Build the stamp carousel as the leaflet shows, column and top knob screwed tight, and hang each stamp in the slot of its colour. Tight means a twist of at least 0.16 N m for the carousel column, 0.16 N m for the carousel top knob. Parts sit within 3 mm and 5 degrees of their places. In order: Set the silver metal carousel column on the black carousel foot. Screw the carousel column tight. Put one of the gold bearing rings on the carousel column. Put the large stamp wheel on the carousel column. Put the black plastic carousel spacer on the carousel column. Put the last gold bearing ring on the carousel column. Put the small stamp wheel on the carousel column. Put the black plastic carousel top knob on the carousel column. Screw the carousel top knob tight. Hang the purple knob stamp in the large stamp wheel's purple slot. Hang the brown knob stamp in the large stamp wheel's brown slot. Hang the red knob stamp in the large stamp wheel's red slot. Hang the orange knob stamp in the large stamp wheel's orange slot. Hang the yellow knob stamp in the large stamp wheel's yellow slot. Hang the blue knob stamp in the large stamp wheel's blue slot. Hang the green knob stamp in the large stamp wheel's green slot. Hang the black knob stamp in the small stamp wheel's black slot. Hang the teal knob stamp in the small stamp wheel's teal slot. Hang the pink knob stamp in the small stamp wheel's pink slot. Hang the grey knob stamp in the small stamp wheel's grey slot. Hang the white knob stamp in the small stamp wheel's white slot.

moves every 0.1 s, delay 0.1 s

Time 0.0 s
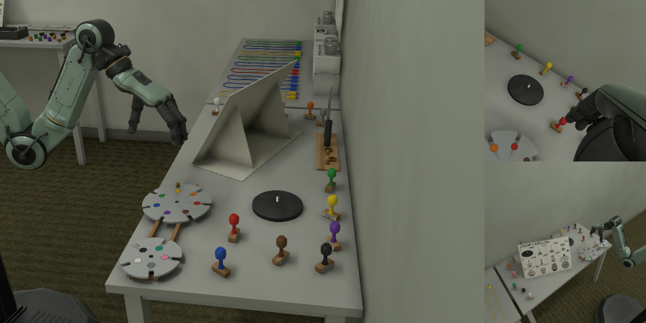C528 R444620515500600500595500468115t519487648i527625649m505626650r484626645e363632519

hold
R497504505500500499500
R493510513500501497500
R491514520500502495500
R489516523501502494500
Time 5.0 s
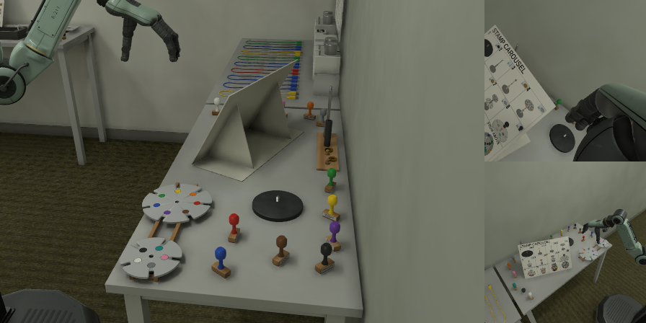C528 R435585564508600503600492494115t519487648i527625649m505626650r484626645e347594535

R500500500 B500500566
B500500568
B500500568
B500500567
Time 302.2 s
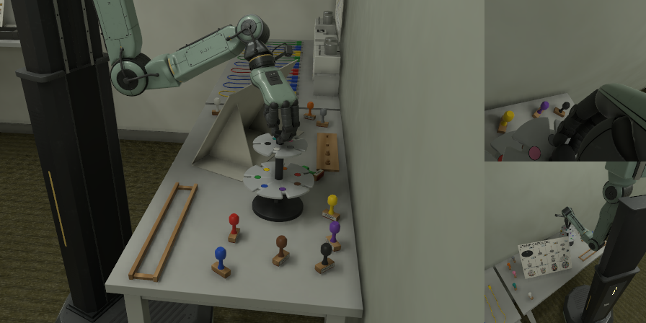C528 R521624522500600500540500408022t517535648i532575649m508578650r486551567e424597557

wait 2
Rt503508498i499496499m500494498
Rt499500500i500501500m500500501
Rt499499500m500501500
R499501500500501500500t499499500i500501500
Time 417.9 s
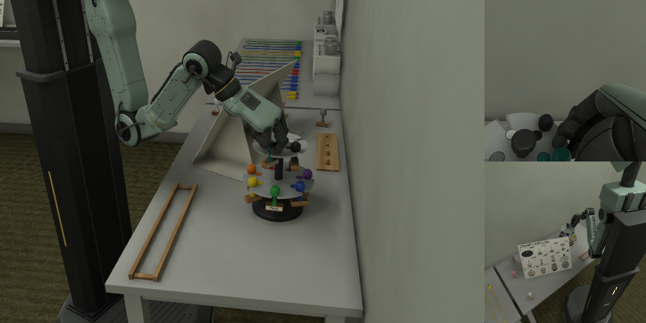C528 R514626510519594529582501443016t519538649i531573650m508573650r487552568e425630548

R515500495500489499500
R516500497500490500500
R517500500500484500500
R518500502500476499500
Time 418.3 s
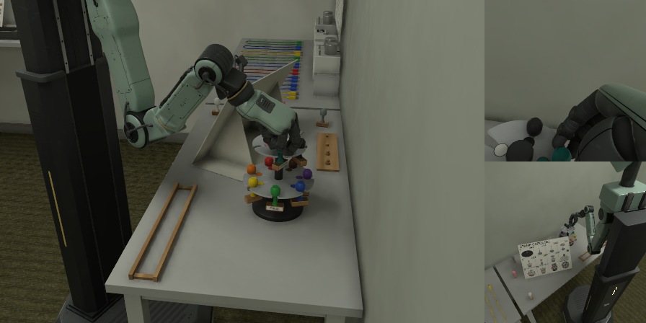C528 R520626508515594531590501456016t519538649i531573650m508573650r487552568e432629542

R517500503500471499500
R515499504500471500500
R512499505500475500500
R510499505501480499500
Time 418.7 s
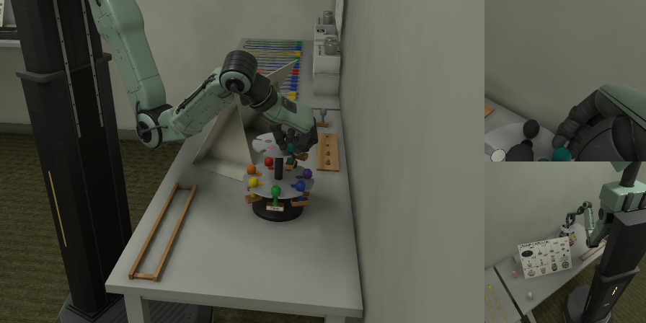C528 R527626510499594534600501500016t519538649i531573650m507573650r487552568e443624532

R505500503501488499500
R501501501
R500501500t503510497i498494498m501496498
hold
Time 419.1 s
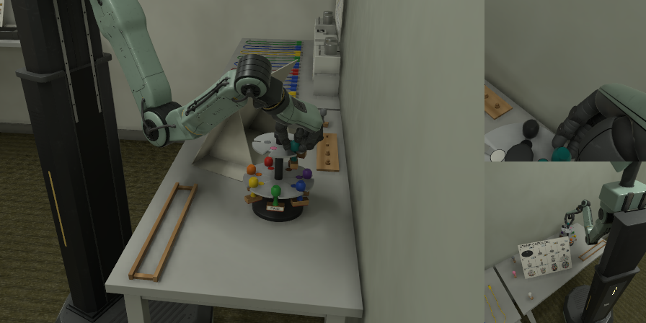C528 R529626511495594535599500515016t519538649i531573650m508573650r487552568e448621528

hold
Rt500505499i499497499m500498500
Rt499500500i501500500m499500500
Rm499501500
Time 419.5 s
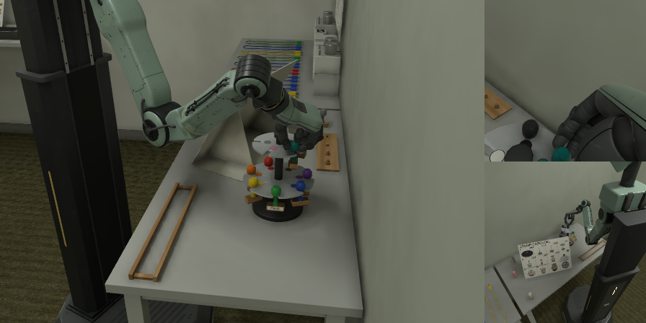C528 R529626511495594535599500515017t520537649i531573650m508573650r487552568e448621528

Rt500499500i500501500
Rm500501500
Rt500499500i500502500m500502500
Rt500495500i500505500m500506500r500500501
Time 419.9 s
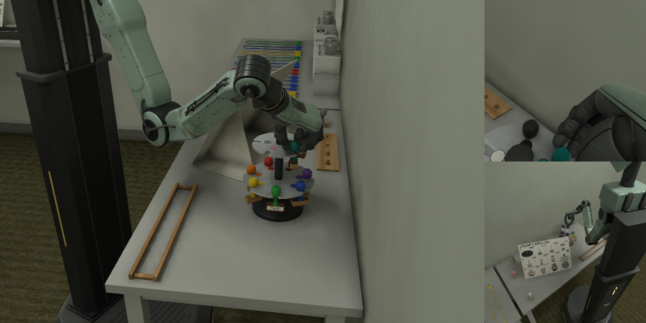C528 R529626511495594535599500515020t519535649i531575650m508574650r487552568e448621528

Rt500492500i500509500m500509500r500498505
Rt500490500i500511500m500510500r500499506
Rt500490500i500511500m501511500r500499506
Rt500491500i500509500m501510500r500499506
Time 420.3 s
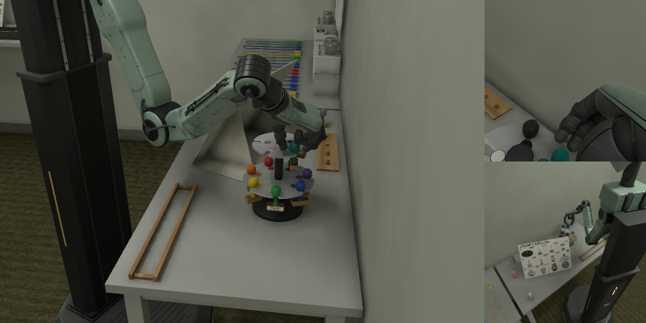C528 R529626511495594535599500515039t519527649i531585650m508585650r487551573e448621528

Rr500498505
Rm500503500r500498504
hold
hold
hold
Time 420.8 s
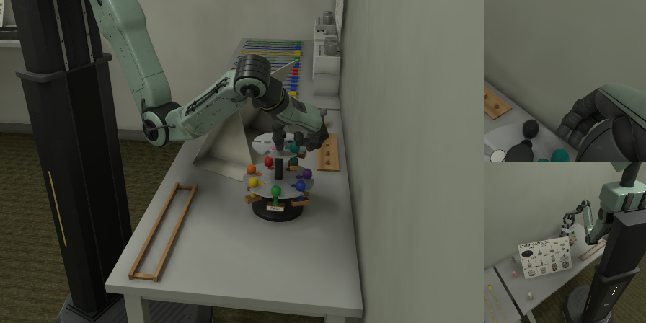C528 R529626511495594535599500515054t519519649i531592650m508593650r487548579e448621528

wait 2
R500498499
R501493497
R503486498
R504480502
R505478517500499498500
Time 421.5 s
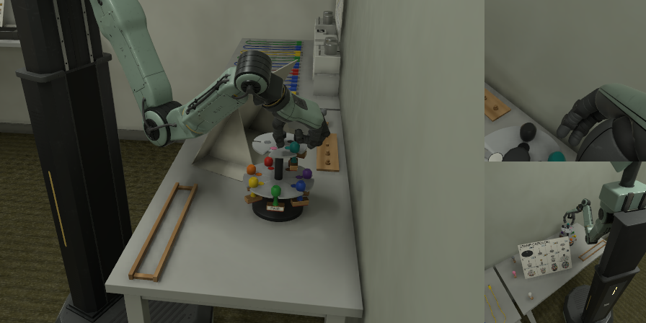C528 R530623510495594535599500515054t519519649i531592650m508593650r487548579e449620527

R505482538500499496500
R506486552500499495500
R506489559500499495500
R506491560501499495500
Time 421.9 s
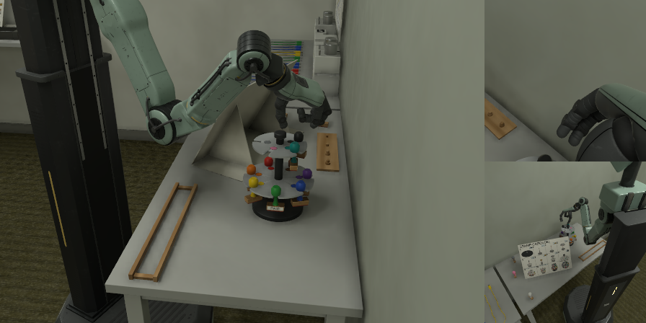C528 R532615524500594534599495516054t519519649i531592650m508593650r487548579e450621532

R506492559502499495500
R506491559502499495500
R505491559501499494500
R506491559501499494500
